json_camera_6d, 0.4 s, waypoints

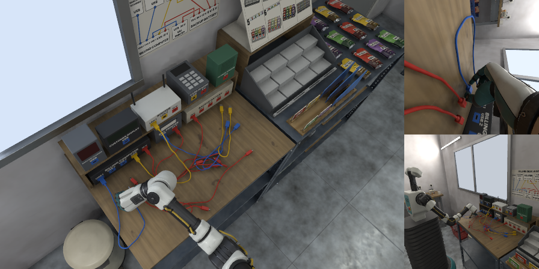R -300 243 1146, -59 -3 81, -62 67 -42, 12, tips 15 28 124, 15 67 125, 7 43 74, -10 40 66, -22 39 59. Base. Camera 1967, 5 -50 -86
{"arm": {"position": [-0.300, 0.243, 1.146], "rotation": [0.527, 0.744, 0.410, -0.616, 0.667, -0.420], "gripper": 0.012, "thumb": [0.015, 0.028, 0.124], "index": [0.015, 0.067, 0.125], "middle": [0.007, 0.043, 0.074], "ring": [-0.010, 0.040, 0.066], "little": [-0.022, 0.039, 0.059]}, "base": [0.000, 0.000, 0.000]}

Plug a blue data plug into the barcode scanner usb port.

{"arm": {"position": [-0.299, 0.242, 1.147], "rotation": [0.527, 0.744, 0.410, -0.615, 0.667, -0.420], "gripper": 0.005, "thumb": [0.015, 0.033, 0.124], "index": [0.015, 0.060, 0.125], "middle": [0.007, 0.043, 0.074], "ring": [-0.010, 0.040, 0.066], "little": [-0.022, 0.039, 0.060]}, "base": [0.000, 0.000, 0.000]}
